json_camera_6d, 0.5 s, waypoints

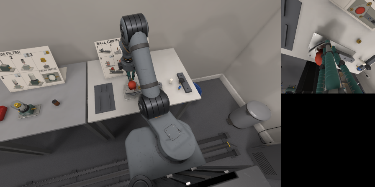R -74 -110 925, 0 52 85, 10 -85 52, 23. Camera 844, 0 -52 -85
{"arm": {"position": [-0.074, -0.110, 0.925], "rotation": [-0.994, -0.089, 0.056, 0.105, -0.850, 0.516], "gripper": 0.023}}

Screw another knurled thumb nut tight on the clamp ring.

{"arm": {"position": [-0.074, -0.110, 0.925], "rotation": [-0.325, -0.810, 0.488, 0.946, -0.276, 0.172], "gripper": 0.014}}
